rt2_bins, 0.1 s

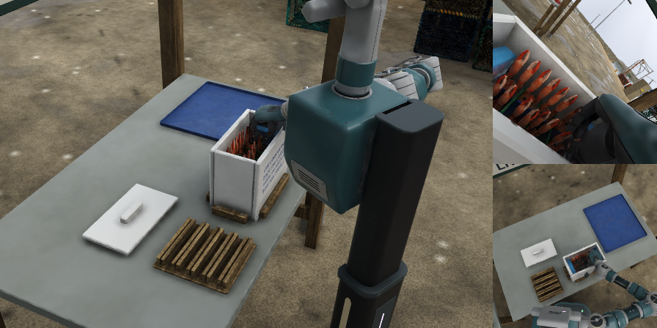R 497 -159 170, 27 -2 -96, 85 47 23, 6, tips 15 37 125, 23 57 125, 6 57 125, -10 42 57, -21 41 52. Base. Camera -558 764 1063, 63 -52 -58, -61 -79 4

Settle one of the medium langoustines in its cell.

0 128 128 128 128 128 128 255 128 128 128 128 128 128 128 128 128 128 128 128 128 128 128 128 128 128
